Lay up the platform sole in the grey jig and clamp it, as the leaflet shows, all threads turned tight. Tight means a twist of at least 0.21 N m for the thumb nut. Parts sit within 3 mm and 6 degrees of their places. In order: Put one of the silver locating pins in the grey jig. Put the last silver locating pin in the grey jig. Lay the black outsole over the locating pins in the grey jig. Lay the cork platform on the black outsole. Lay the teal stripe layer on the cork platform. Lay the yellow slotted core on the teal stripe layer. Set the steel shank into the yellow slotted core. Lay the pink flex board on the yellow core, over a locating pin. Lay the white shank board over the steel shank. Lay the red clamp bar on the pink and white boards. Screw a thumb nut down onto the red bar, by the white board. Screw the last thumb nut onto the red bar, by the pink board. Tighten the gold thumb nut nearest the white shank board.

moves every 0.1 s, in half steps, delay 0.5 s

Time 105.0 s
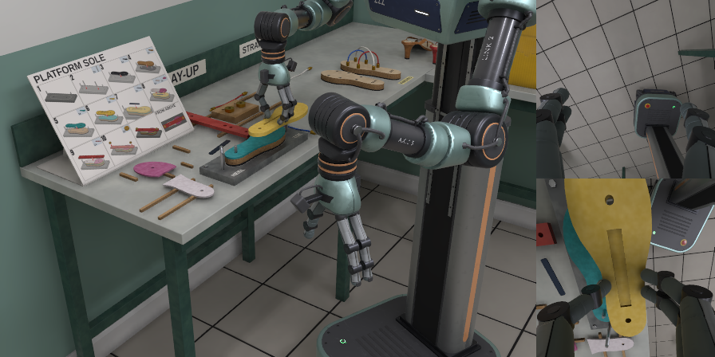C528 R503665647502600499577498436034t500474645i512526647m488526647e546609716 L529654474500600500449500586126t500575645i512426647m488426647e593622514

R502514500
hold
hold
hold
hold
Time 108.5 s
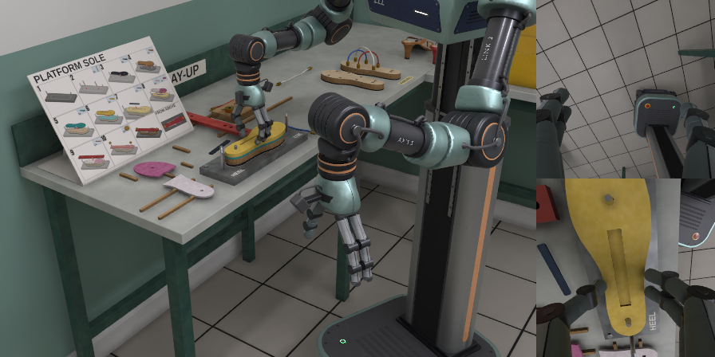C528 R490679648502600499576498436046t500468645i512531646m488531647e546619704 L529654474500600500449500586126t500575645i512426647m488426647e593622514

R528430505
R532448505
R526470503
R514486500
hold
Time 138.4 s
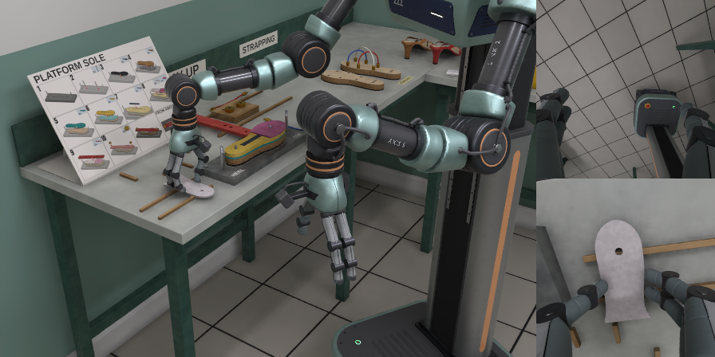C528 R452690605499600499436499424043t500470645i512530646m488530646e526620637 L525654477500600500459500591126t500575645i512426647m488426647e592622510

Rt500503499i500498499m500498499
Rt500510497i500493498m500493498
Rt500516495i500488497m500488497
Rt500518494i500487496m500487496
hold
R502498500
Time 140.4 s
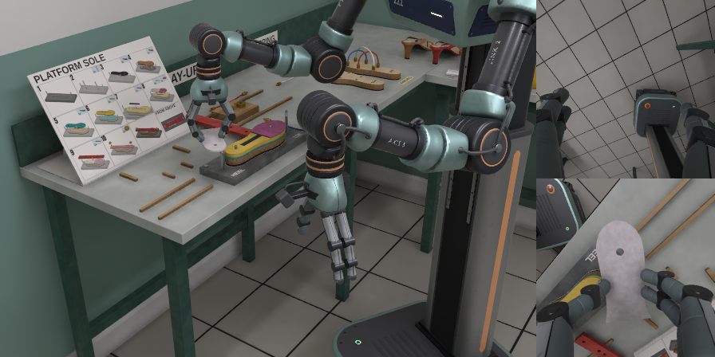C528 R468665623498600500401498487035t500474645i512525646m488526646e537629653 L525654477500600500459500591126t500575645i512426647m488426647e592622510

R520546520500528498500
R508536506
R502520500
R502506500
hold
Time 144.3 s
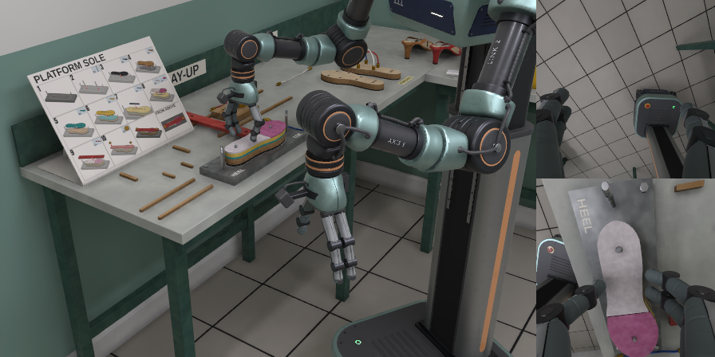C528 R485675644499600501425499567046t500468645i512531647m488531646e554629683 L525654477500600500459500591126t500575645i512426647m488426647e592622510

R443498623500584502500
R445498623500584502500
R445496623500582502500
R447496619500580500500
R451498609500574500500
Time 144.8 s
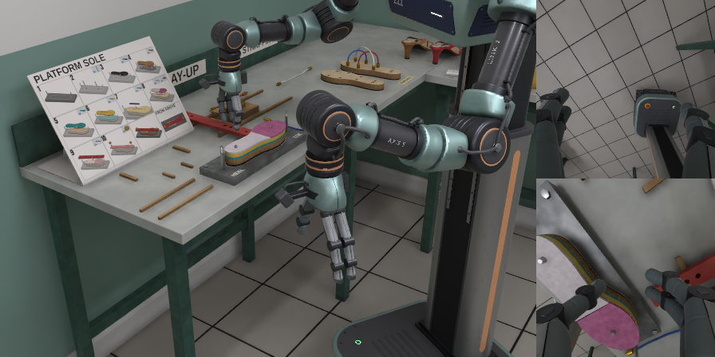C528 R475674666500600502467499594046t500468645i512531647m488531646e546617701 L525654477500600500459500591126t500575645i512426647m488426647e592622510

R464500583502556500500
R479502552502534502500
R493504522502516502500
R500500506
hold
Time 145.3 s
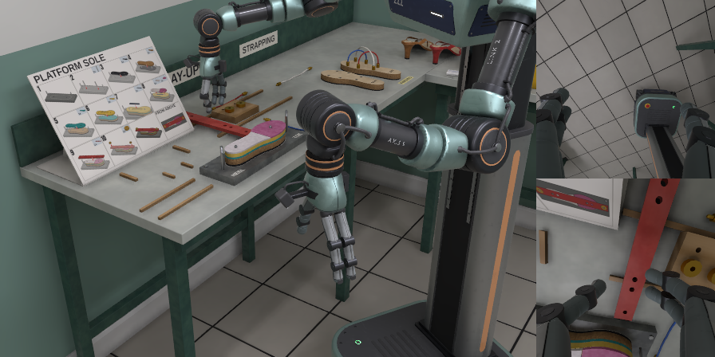C528 R460674697501600500539499592046t500468645i512531647m488531646e537602711 L525654477500600500459500591126t500575645i512426647m488426647e592622510

hold
hold
hold
hold
R504496498
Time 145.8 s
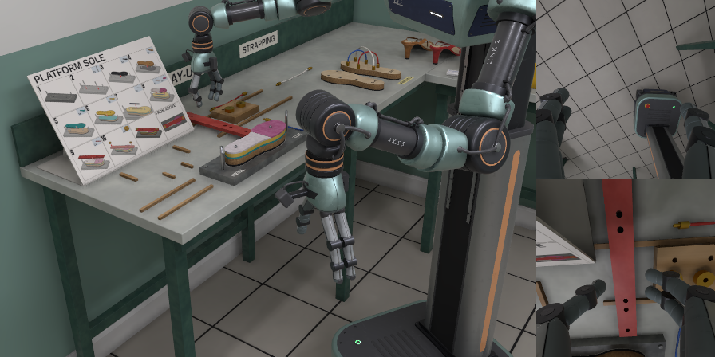C528 R455675707501600501559499581046t500468645i512531647m488531646e533601709 L525654477500600500459500591126t500575645i512426647m488426647e592622510

hold
R504496498
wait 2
R504520498t500504500i500496500m500496500
R504542496i500495500
R504554496500500498500t500504500i500495500m500495500
R502552498t500504500i500496500m500496500
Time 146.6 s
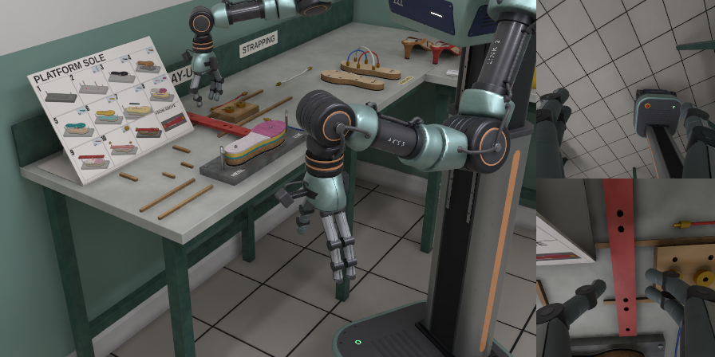C528 R455675707501600501559499581046t500468645i512531647m488531646e533601710 L525654477500600500459500591126t500575645i512426647m488426647e592622510

R502542498t500504499i500497499
R504526498t500502500i500498500
R504512498t500505499i500496499m500496499
Rt500500501i500500501m500499501
Rt500504499i500497499m500497499
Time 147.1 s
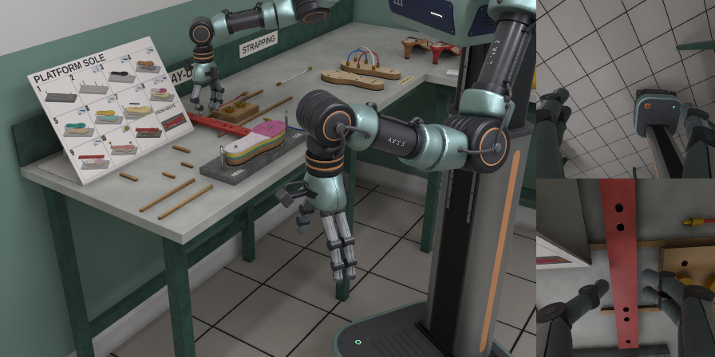C528 R456684706502600501559498581037t500472645i512526647m488527646e533605705 L525654477500600500459500591126t500575645i512426647m488426647e592622510

Rt500499501i500501501m500501501
R502498502t500503500i500497500m500496500
Rt500504501i500496501
R500498502i500495500m500495500
Rt500505500i500495500m500495500
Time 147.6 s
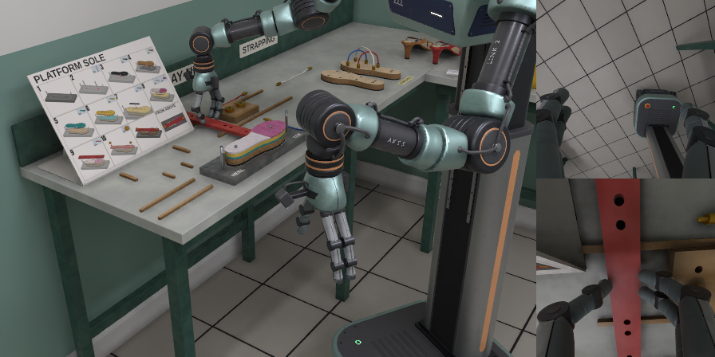C528 R456689706502600501558498581031t500476645i512523646m488523646e531608701 L525654477500600500459500591126t500575645i512426647m488426647e592622510

Rt500506500i500494500m500495500
Rt500505500i500498500m500500499
R502502500t500504499i500496499m500496499
Rt500512495i500490496m500490496
Rt500520490i500484493m500484494
Rt500522490i500482493m500482494
hold
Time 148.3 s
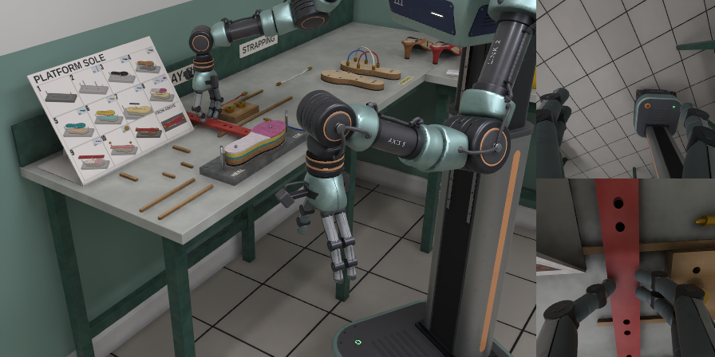C528 R456689706501600501558498581022t500480646i512519647m488519647e531608701 L525654477500600500459500591126t500575645i512426647m488426647e592622510

Rm500482493
R502494500
R504484500
R508456496500502502500
R516426490500504502500
R535410475500506502500
R555412459500506500500
R571428440500502500500
R580444424500492500500
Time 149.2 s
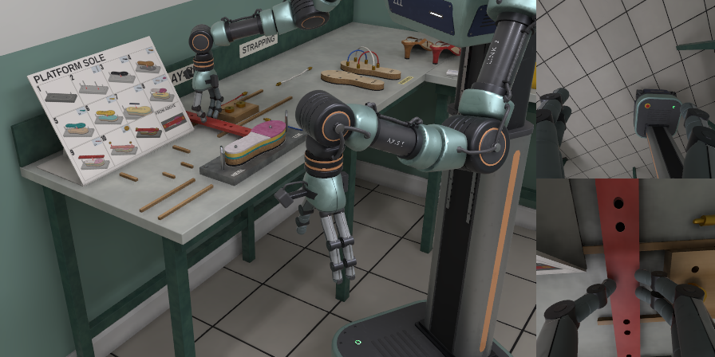C528 R456688707502600501559498581022t500480646i512519647m488519647e531608702 L524654477500600500459500591126t500575645i512426647m488426647e592622510

R578462414498476498500
R570472410498458498500
R556482415498442498500
R548486419498432500500
R538490427498426500500
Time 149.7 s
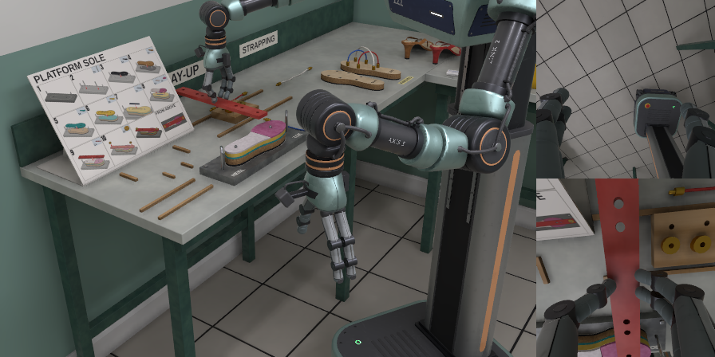C528 R467669697500600502561498579022t500480646i512519647m488519647e539592719 L525654477500600500459500591126t500575645i512426647m488426647e592622510

R534492435500422500500
R529494439500420500500
R527494439500418500500
R527496443500416500500
R525500447500416500500
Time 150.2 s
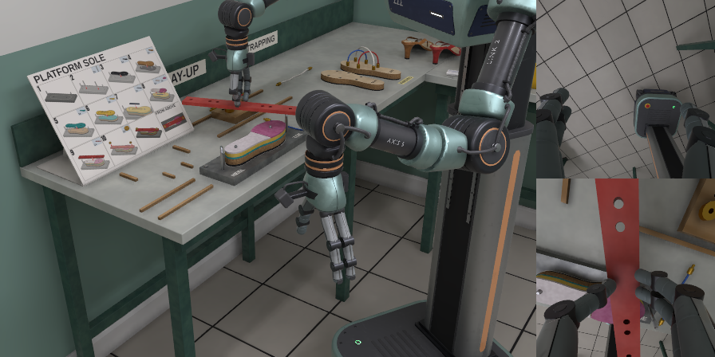C528 R482664676500600502520498598022t500480646i512519647m488519647e542584724 L525654477500600500459500591126t500575645i512426647m488426647e592622510

R523508453500422500500
R521512460500434500500
R515514474500456500500
R506512488500480500500
hold
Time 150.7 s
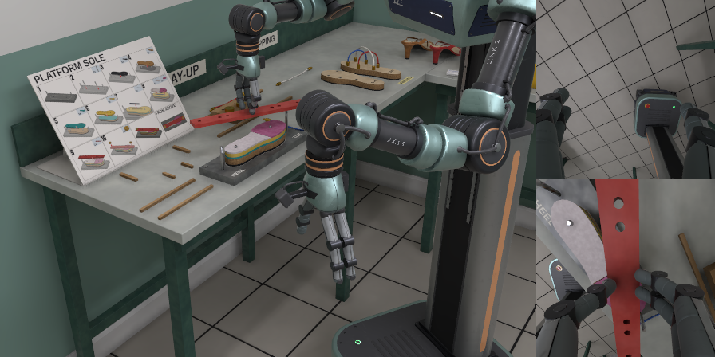C528 R489664661499600502450498586022t500480646i512519647m488519647e548604714 L525654477500600500459500591126t500575645i512426647m488426647e592622510

R502500500
R502496502500500500500
hold
R504496500
R504498500
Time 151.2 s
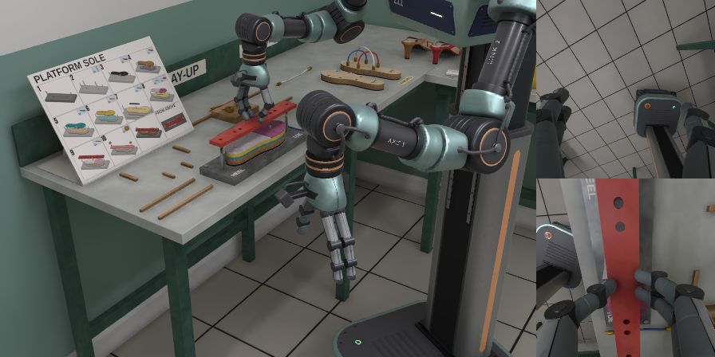C528 R492667653499600502419498559022t500480646i512519647m488519647e554618703 L525654477500600500459500591126t500575645i512426647m488426647e592622510

R504502500500498498500
R502504500
R502506500
R502506500
R502508500
R502506500
R504506500
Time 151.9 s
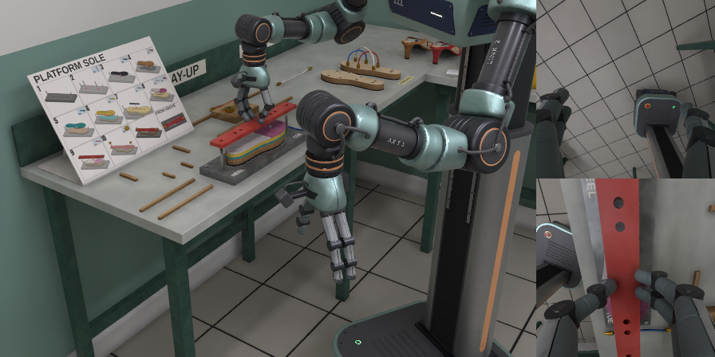C528 R493668654499600502419498559022t500480646i512519647m488519647e555618702 L525654477500600500459500591126t500575645i512426647m488426647e592622510

R504506500
R502506500
R502502500
hold
hold
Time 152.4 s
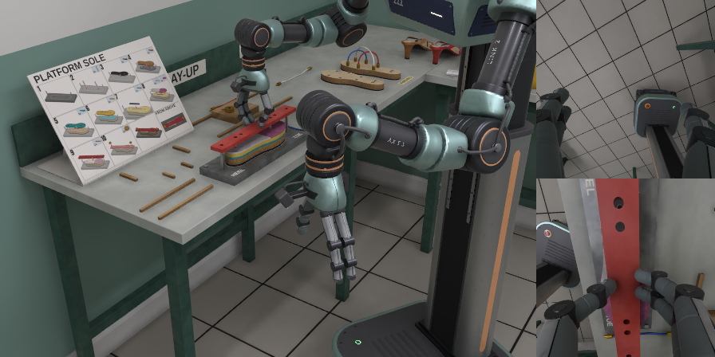C528 R492671654500600502419499558022t500480646i512519647m488519647e556620701 L525654477500600500459500591126t500575645i512426647m488426647e592622510

R502498500
R502498500500500502500
R502500500
R502502500
R502504500
R502504500
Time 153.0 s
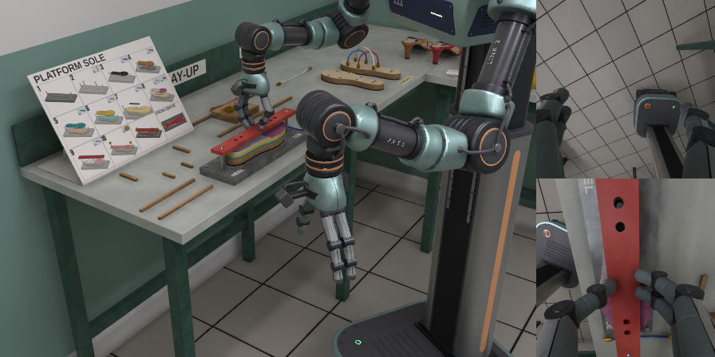C528 R493673654500600502419499558022t500480646i512519647m488519647e557621700 L525654477500600500459500591126t500575645i512426647m488426647e592622510

R502504502
R502504502
R502502500
hold
hold
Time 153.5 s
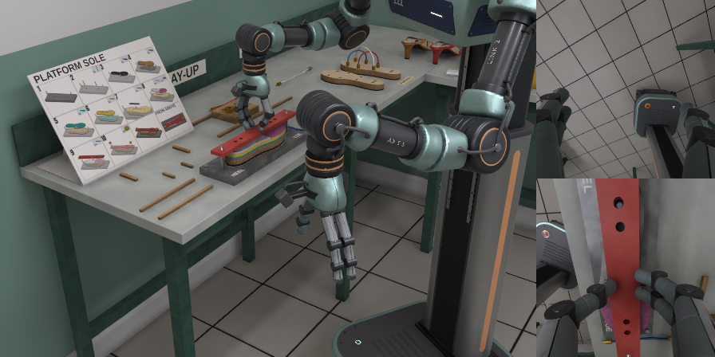C528 R492674654499600502419498558022t500480646i512519647m488519647e557621699 L525654477500600500459500591126t500575645i512426647m488426647e592622510

hold
R504498500t500520491i500485494m500485494
Rt500509496i500494497m500494497
Rt500496499i500504499m500504499
Rt500492500i500508500m500508500
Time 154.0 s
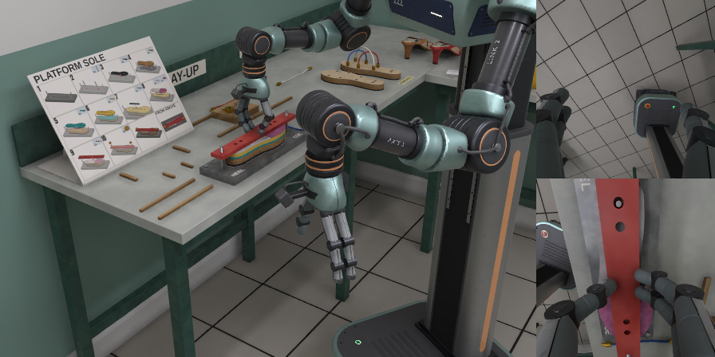C528 R492676654499600502419498558022t500480646i512519647m488519647e558622698 L525654477500600500459500591126t500575645i512426647m488426647e592622510

Rt500490500i500509500m500509500
Rt500494500i500506500m500506500
Rt500498500m500502500
hold
R500490500
R502478500
R498464504500498500500
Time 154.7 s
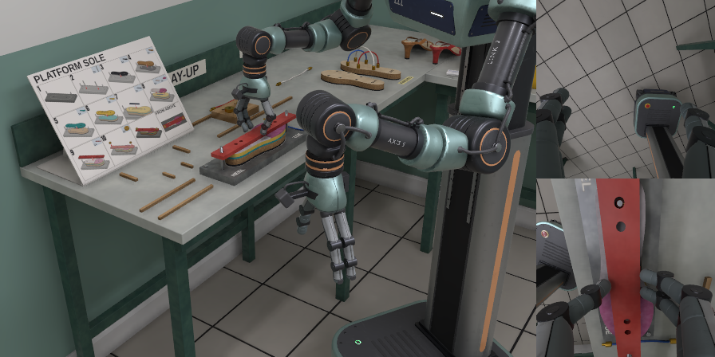C528 R493676654499600502419498558036t500473645i512526647m488526646e558622699 L525654477500600500459500591126t500575645i512426647m488426647e592622510

R490454512500492500500
R467458529498476500500
R441476551498456500500
R418494570498440498500
R404498582500428498500
R400498586500424500500
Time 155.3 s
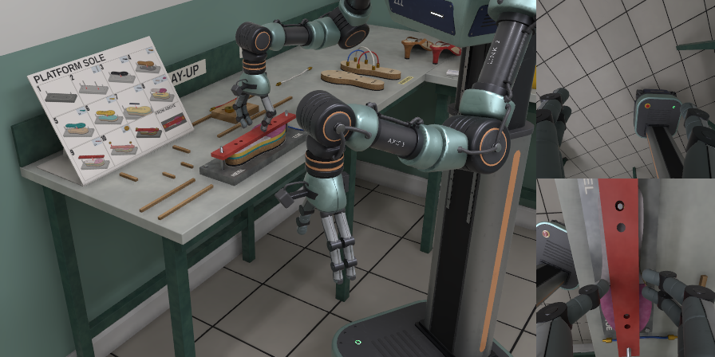C528 R492672654499600502418498558038t500472645i512527646m488527646e557620700 L525654477500600500459500591126t500575645i512426647m488426647e592622510

R400498584500424500500
R406498580500426500500
R412498574500432500500
R431498558500444500500
R455498537502462500500
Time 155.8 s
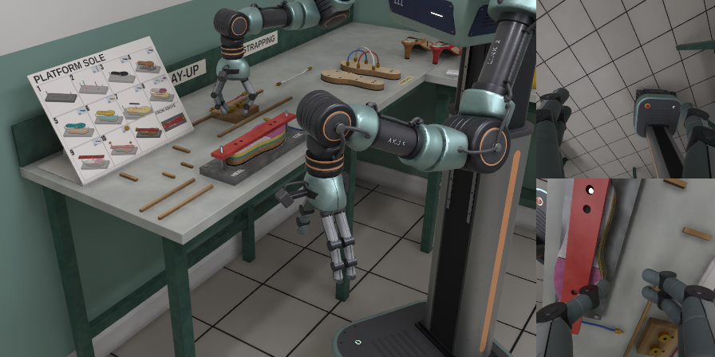C528 R476667667500600501402500521038t500472645i512527646m488527646e544608709 L525654477500600500459500591126t500575645i512426647m488426647e592622510

R482498518502482502500
hold
hold
hold
R502498498500498500500
